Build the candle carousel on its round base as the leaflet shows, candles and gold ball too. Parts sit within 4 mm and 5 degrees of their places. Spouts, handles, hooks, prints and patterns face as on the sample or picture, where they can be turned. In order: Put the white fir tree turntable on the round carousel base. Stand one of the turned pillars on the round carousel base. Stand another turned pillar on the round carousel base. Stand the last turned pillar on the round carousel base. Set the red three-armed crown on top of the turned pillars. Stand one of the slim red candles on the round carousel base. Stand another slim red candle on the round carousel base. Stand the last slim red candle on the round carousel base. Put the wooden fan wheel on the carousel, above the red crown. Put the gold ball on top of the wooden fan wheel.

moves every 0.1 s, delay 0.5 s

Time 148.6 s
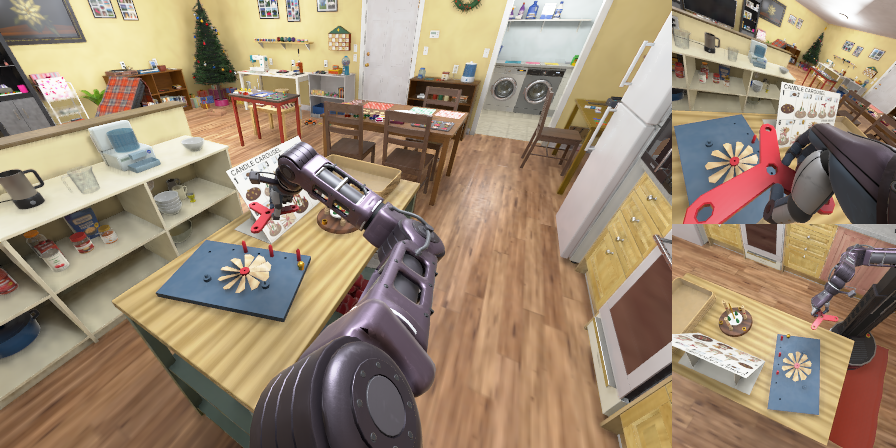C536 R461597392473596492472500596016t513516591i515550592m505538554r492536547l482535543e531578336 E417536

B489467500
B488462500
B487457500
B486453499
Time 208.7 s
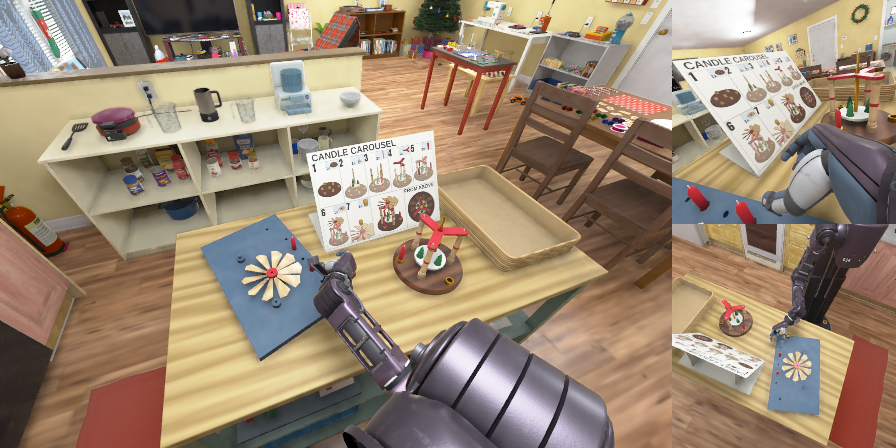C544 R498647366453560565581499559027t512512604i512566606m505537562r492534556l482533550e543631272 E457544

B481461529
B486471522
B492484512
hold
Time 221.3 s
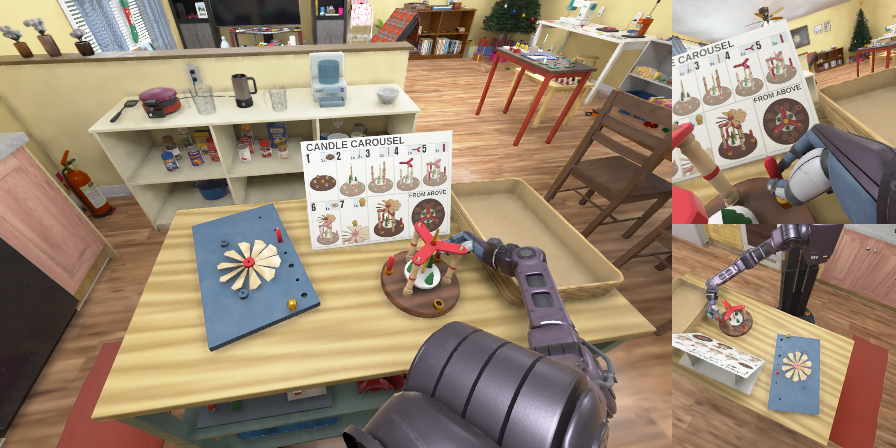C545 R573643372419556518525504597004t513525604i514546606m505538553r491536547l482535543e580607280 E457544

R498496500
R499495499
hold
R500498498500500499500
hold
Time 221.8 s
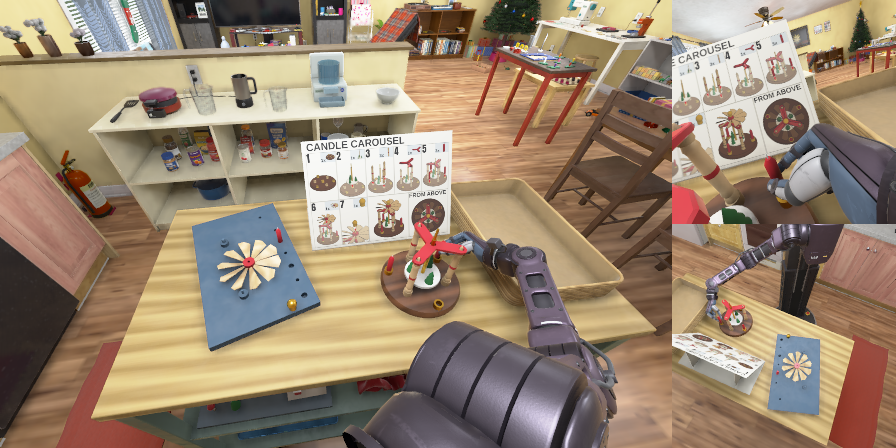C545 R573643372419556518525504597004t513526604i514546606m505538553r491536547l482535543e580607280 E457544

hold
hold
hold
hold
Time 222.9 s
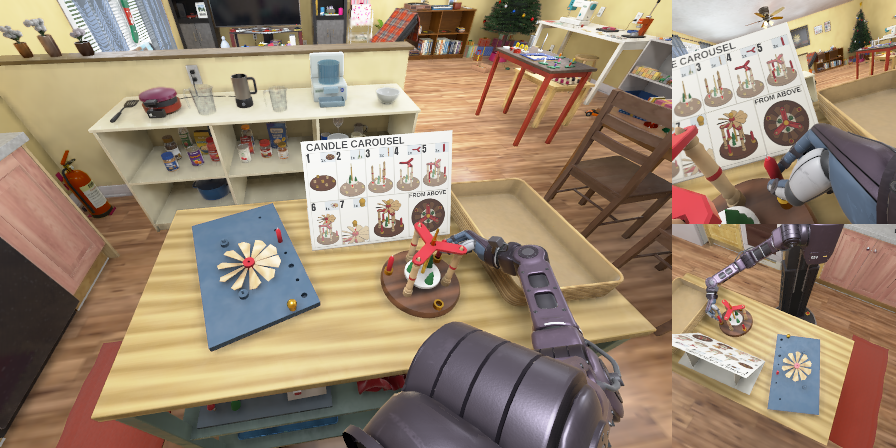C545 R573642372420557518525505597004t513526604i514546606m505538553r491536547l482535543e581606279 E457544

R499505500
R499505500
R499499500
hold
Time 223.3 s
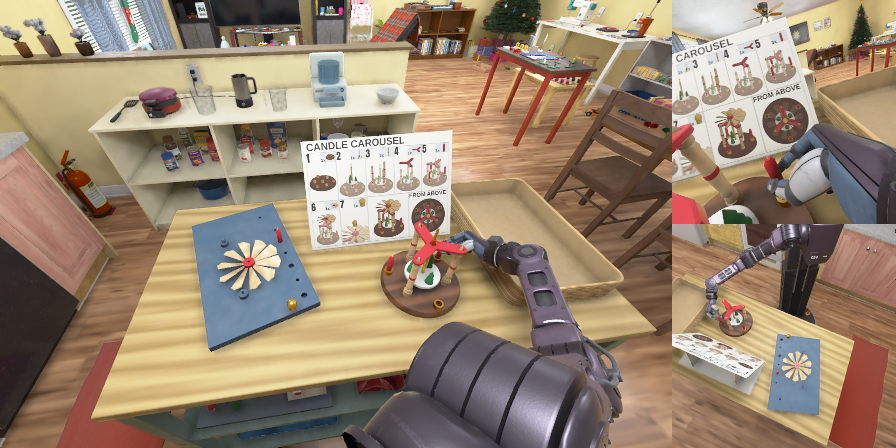C545 R573643372419557517525507597004t513526604i514546606m505538553r491536547l482535543e581606280 E457544

hold
R498499499
hold
hold
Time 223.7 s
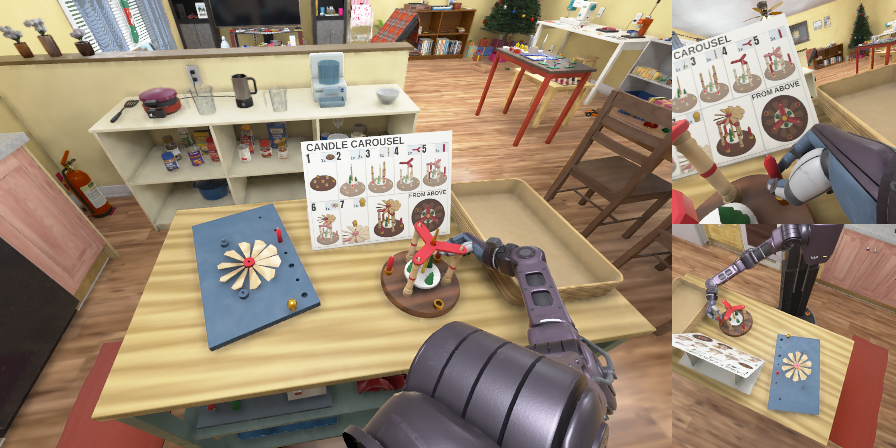C545 R574645372419557517525507597004t514525604i514546606m505538553r491536547l482535543e580607281 E457544

R499504499
R498509499t502521492i504478489r500500501
R498512499t502526489i505473486
R498512499t501527489r500501500
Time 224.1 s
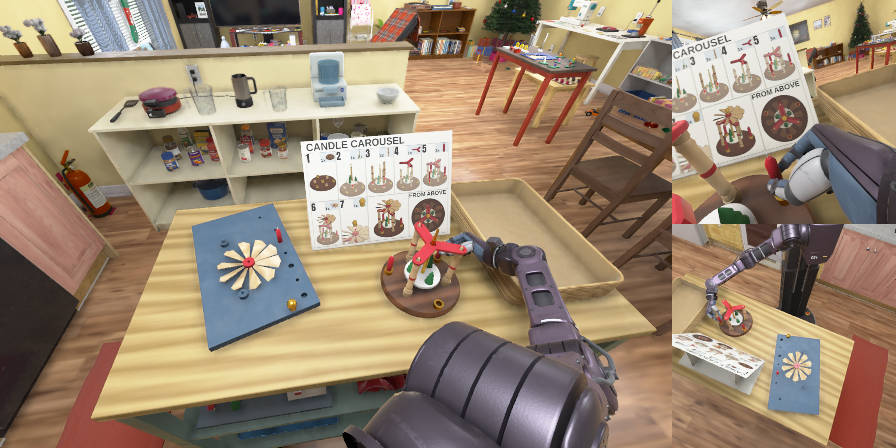C545 R573644372420557517525507597004t513525604i514546606m505538553r491536547l482535543e580606280 E457544

R498511499
R498509499i505473485
hold
hold
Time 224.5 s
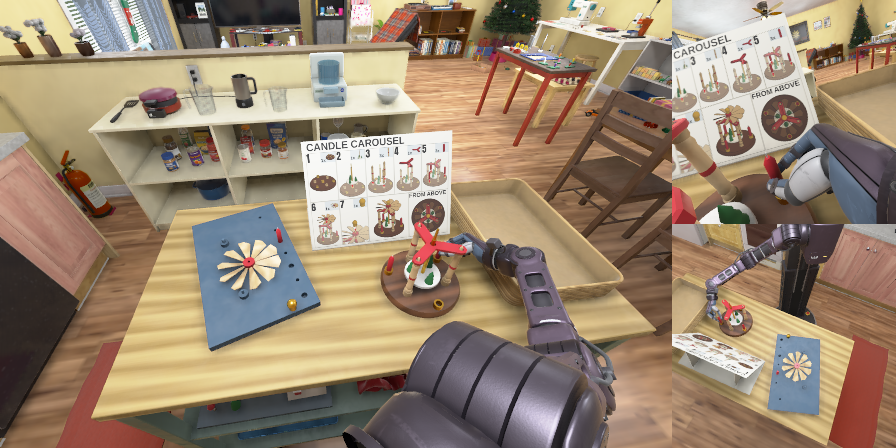C545 R573646372419557517525506597004t514526604i514546606m505538553r491536547l482535543e579607282 E457544

R498504499
R498501499
hold
hold
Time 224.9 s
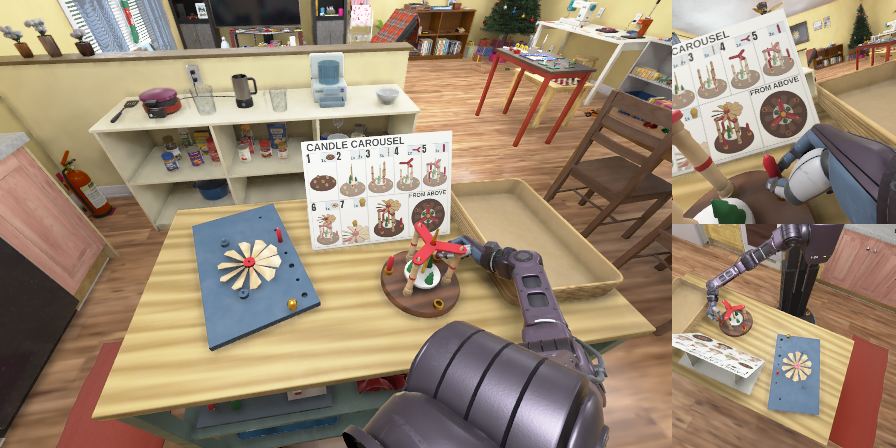C544 R573647373419556517525506597004t514526604i514545606m505538553r491537547l482535543e579608283 E457544

R499500500500500500500
hold
hold
hold
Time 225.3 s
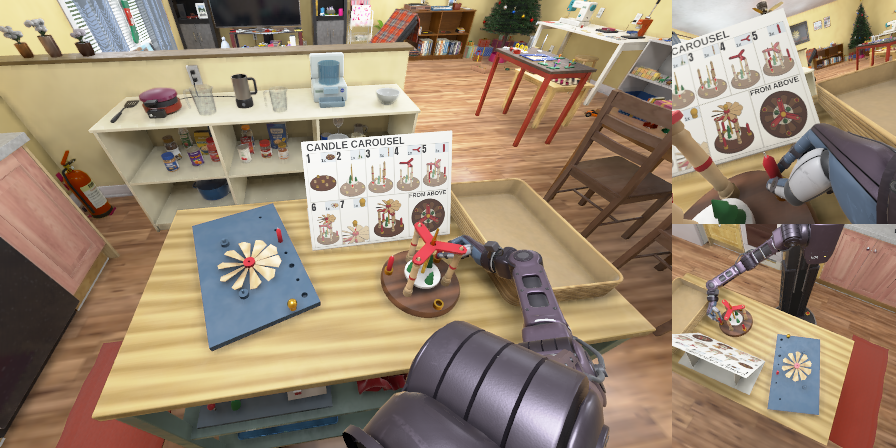C545 R573647372419557517525507597004t514526604i514545606m505538553r491537547l482535543e579608282 E457544

R499500500
hold
hold
hold
Rt502525490i505475487
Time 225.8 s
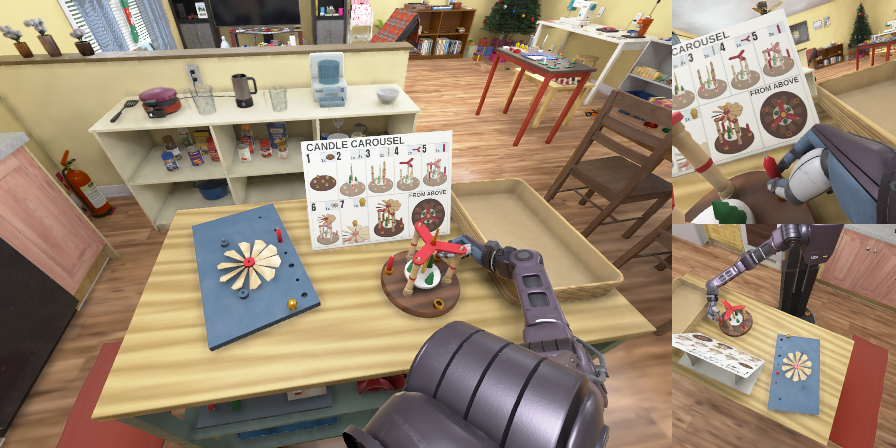C545 R573647372419556517525507597004t513526604i514545606m505538553r491537547l482535543e579608282 E457544

R498500499t500513496i502487495
R498502498t500499500i500501500
Rt500497500i500502500
Rt500495500i500503500
Rt499489500i499513499m500499502r500499502l500500501
Rt499486500i499523498m500499503l500499503
Rt500492500i500517499m500499506r500498505l501498504
Rt500497500i500507500m500500505r500500504l501499504
Rm500500505r500500503l500500503
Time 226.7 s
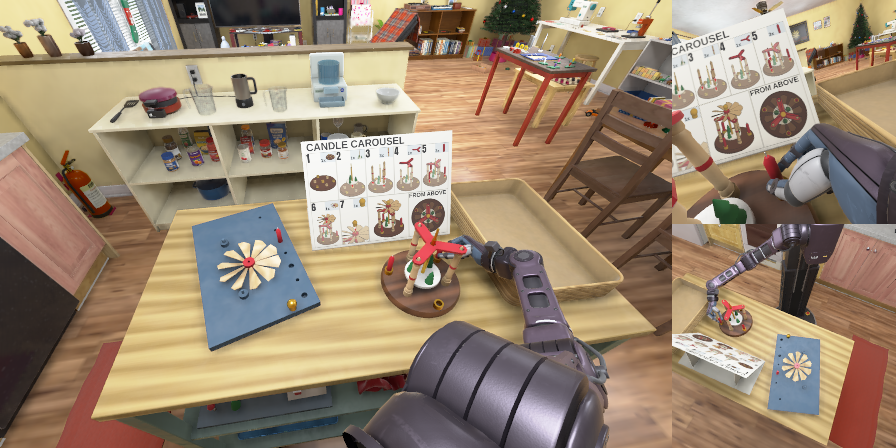C545 R573647372419556517525507597007t513523604i513548606m505538553r491537547l482535543e579608282 E457544

Rm500500504r500500502l500500502
hold
R500499499r500500501l500500501
R502496499r500500501l500500501
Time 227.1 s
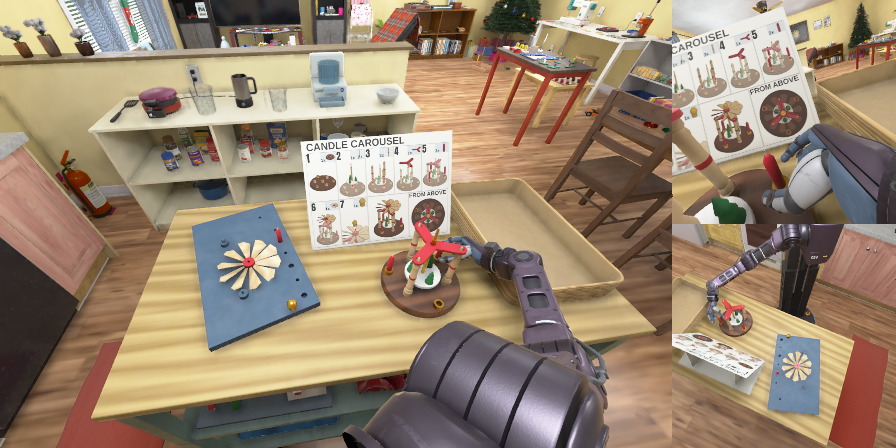C545 R573648372419556517525507597028t513512605i513568605m505537558r492535551l482533546e579608282 E457544

R503493498
R503487498
R502480498r500499501
R499472498
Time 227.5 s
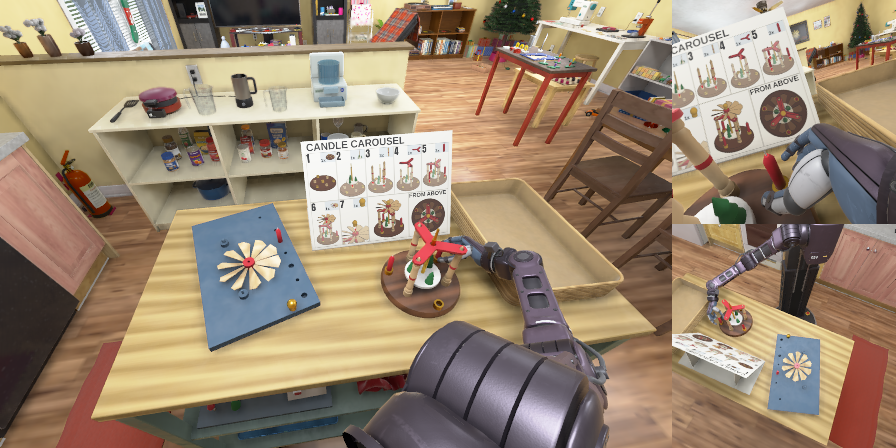C545 R573648372419556517525507597028t513512605i513567605m505537562r492535554l482533549e579608282 E457544

R493465498500501499500
R485458499
R478454500501501500500
R471452501501501500500
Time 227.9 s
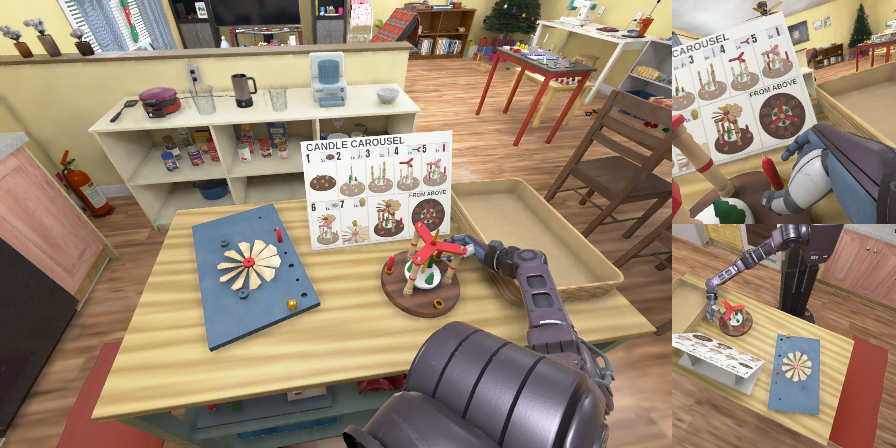C545 R575643371419557517525507597028t513512605i513567605m505537562r492535555l482533550e581606280 E457544

R465455501501502500500
R460458502
R456463503501501500500e510482506
R453468504500501500500e507484512
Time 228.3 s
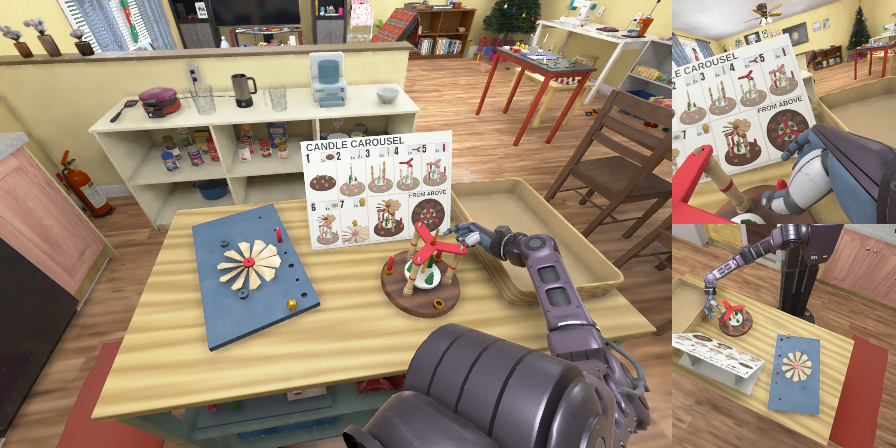C545 R572630371420557518526506596028t513512605i513567605m505537562r492534555l482533550e587601275 E457544

R449473504500502500500
R446480505501502500500
R444487505
R443494506501502499500
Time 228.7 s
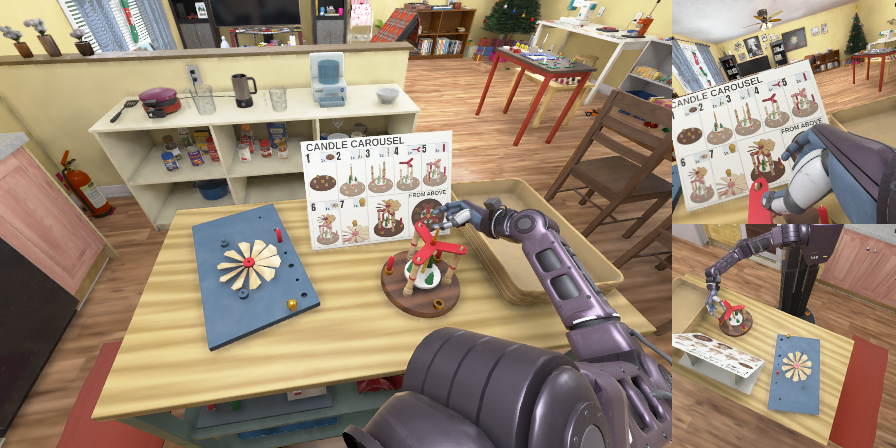C545 R558612372421558520528505596028t513512605i513567605m505537562r492534555l482533550e591594274 E457544

R444501506
R445508507
R446515507500502500500
R447520507
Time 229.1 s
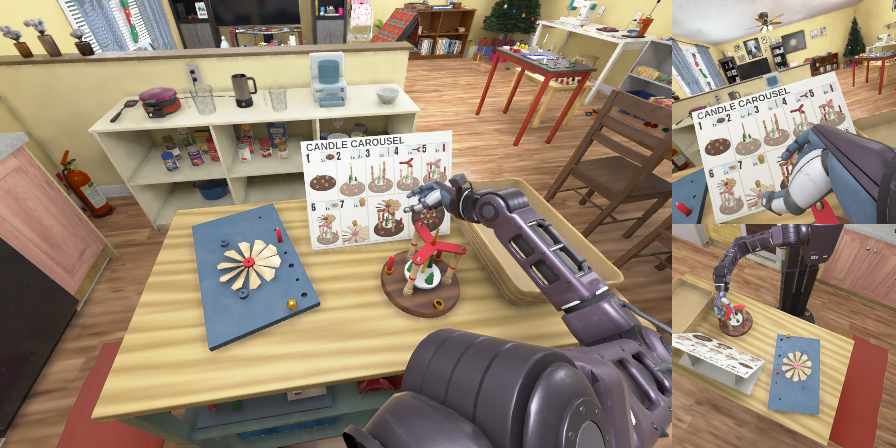C545 R538602374422558523530504595028t513512605i513567605m505537562r492534555l482533550e590592282 E457544

R449524506501502499500
R452529507501502499500
R454533507501502499500
R456535507
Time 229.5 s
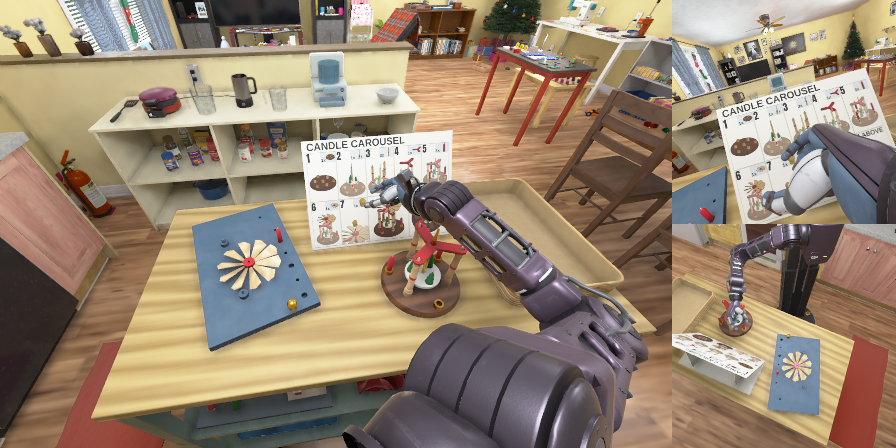C545 R514605377423559525533503594028t513512605i513567605m505537562r492534555l482533550e582596294 E457544

R457537507500501499500
R459539508500501499500
R461540508501502499500
R465538508
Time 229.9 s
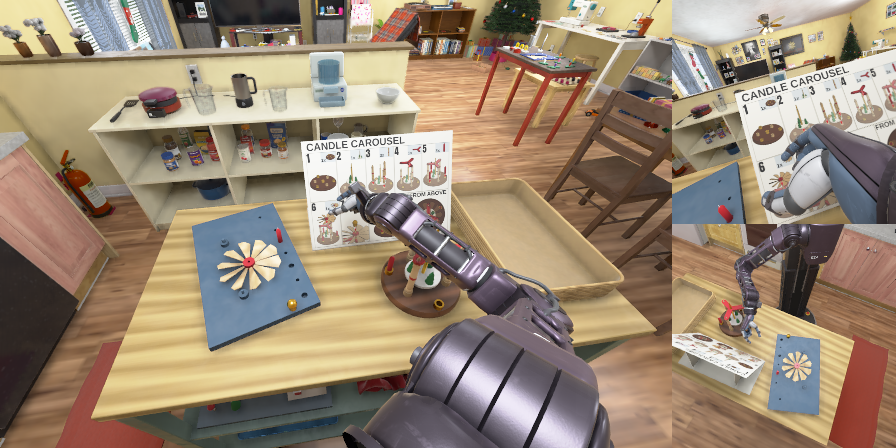C545 R494615380424559528536502593028t513512605i513567605m505537562r492534555l482533550e568606301 E457544

R470532506
R479525505
R485519504e482503501
R490513503e487501502
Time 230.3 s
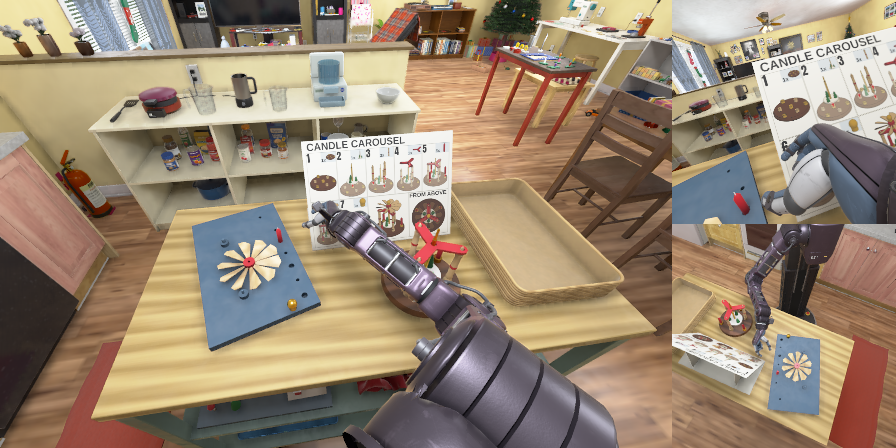C545 R480628383425560529537501593028t513512605i513567605m505537562r492534555l482533550e549616301 E457544

R493508502500501500500e491500501
R496504501
R498502500
R499501499
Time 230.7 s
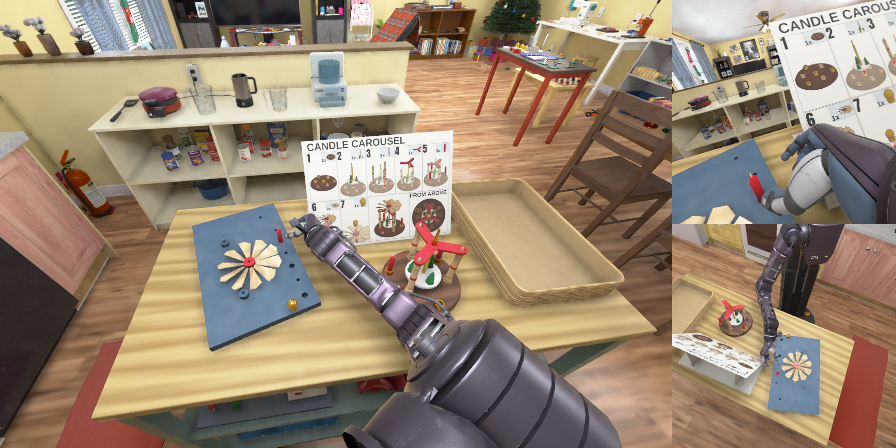C545 R469640386426560530537500593028t513512605i513567605m505537562r492534555l482533550e538620301 E457544

hold
hold
hold
hold
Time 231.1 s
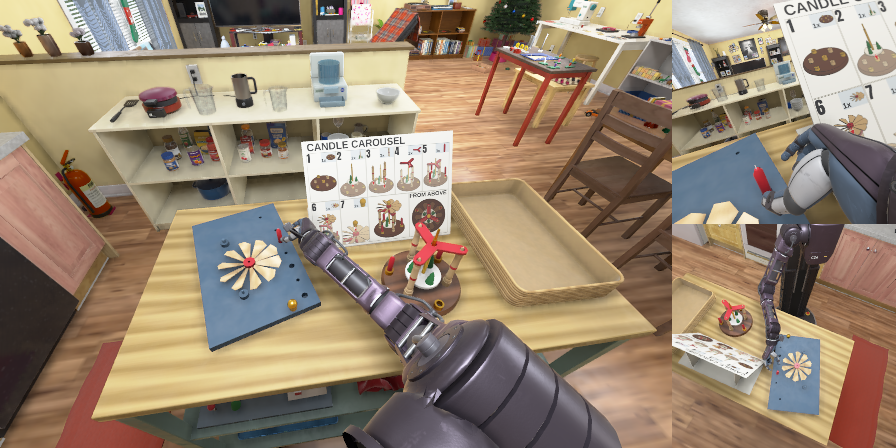C545 R466644387426560531538500592028t513512605i513567605m505537562r492534555l482533550e535620301 E457544

hold
R501500499
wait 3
R496502500t500505500i500495500
R492506501
R488509502t500505500i500495500
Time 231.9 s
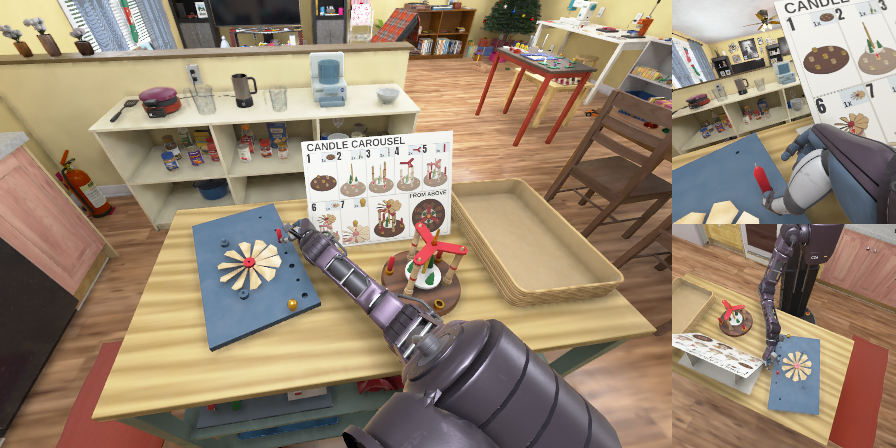C545 R466644387426560531538500592028t513512605i513567605m505537562r492534555l482533550e535620301 E457544

R487511504t500504500i500494500
R488510504t500504500
R490508503t500504500i500494500
R493505502t500505500i500494500
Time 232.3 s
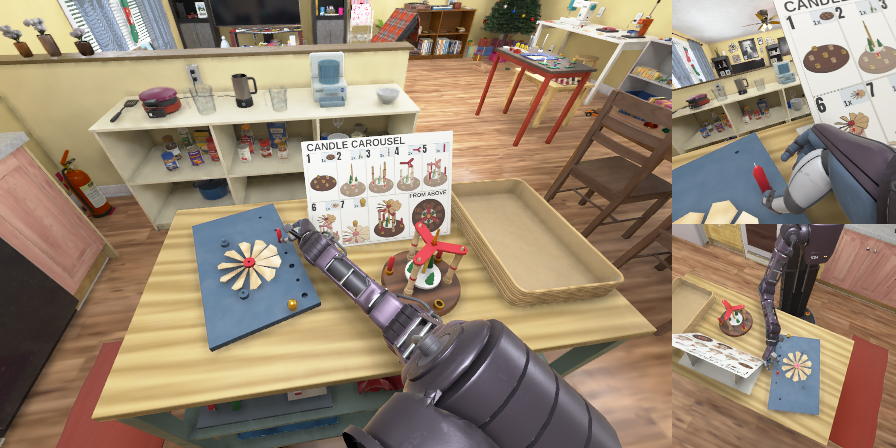C545 R465645387426560531538500592023t513515605i513563606m505537562r492534555l482533550e533620301 E457544

R496502501t500505500i500494500
R498501499t500505500i500494500
Rt500505500i501494500
R500499499t500505500i501494500
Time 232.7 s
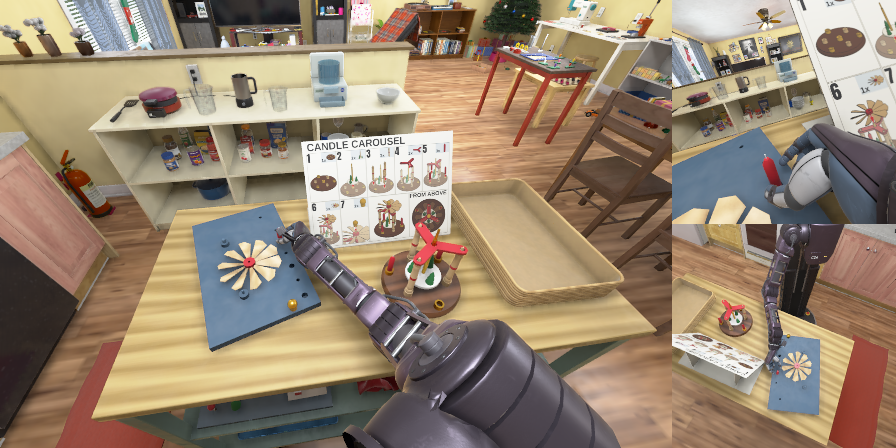C545 R460650389426560530538500592014t513520605i513556606m505537562r492534555l482533550e527620302 E457544

Ri501497500
Rt500505499i501494498
Rt501509497i502490496m500500498r500500498l501500498
Rt501513495i502487494m500500497
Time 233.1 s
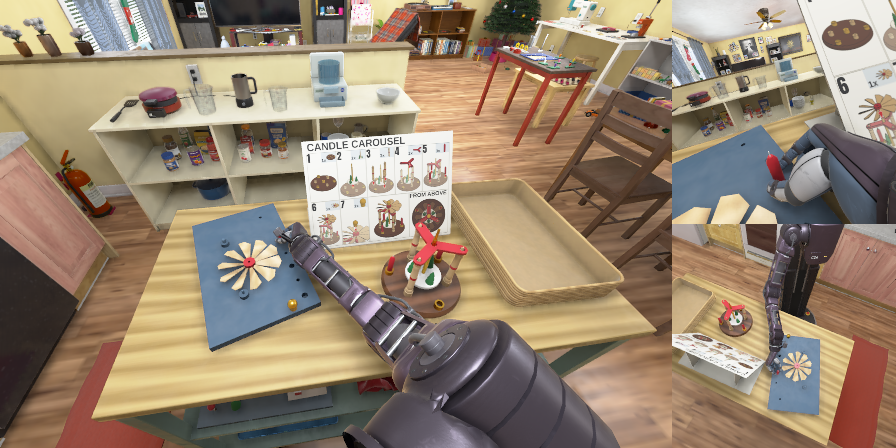C545 R459651389426560530538500592006t513525605i513550606m505537562r492534555l482533550e526620302 E457544

Rr500500497
Rt501513496i501487496m500500497l500500498
Rt502513496r500500498
Rm500500497r500500498l500500498
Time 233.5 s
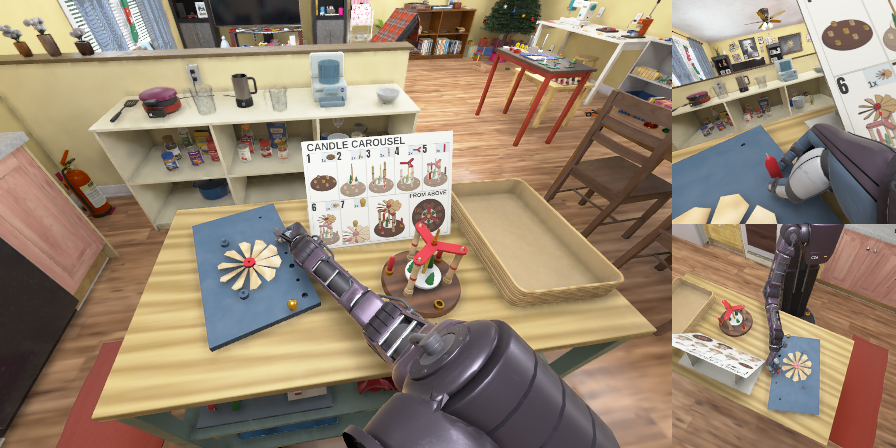C545 R459650390426560531538500592004t513526605i514548606m505537562r492534555l482533549e526620302 E457544

R500498499t502514496i503485494r500500498l501501498
R500497499m500500497r500500498
R500495499r500500498l500501498
R500493499m500500498r500501498
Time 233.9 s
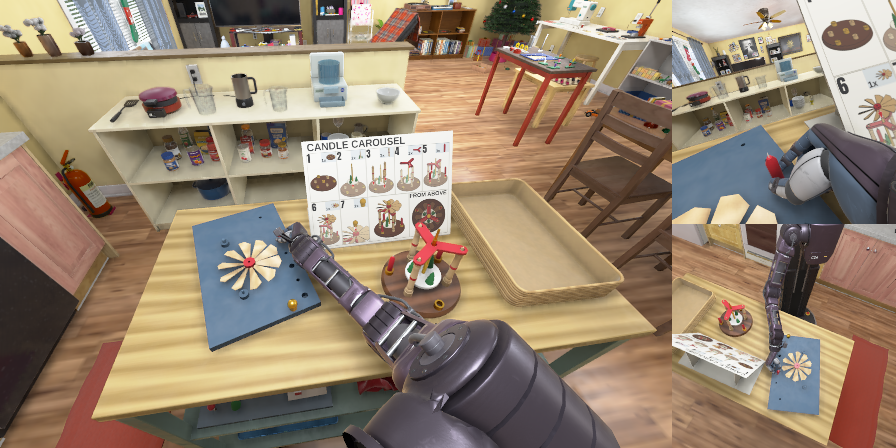C545 R459650390426560531538500592003t512527604i513548606m505537558r492534552l482533547e526620302 E457544

R500491499m500501498
R499490498
R500487498
R500483497500501500500t503515495r500501499l500501499
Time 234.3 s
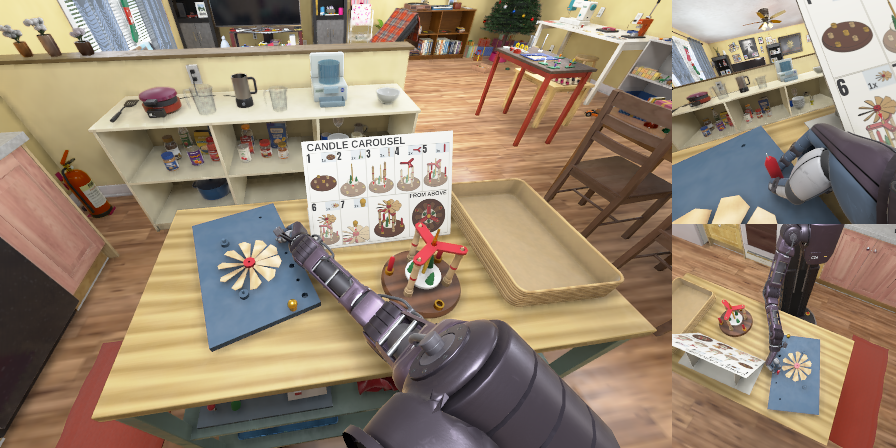C545 R459649390426560531538500592003t512527605i515548606m505537555r492534549l482534544e526620302 E457544

R502481490501502500500
R504481478501504501500e510509486
R509483465501507503500e513516473
R515485454502510505500e514521459
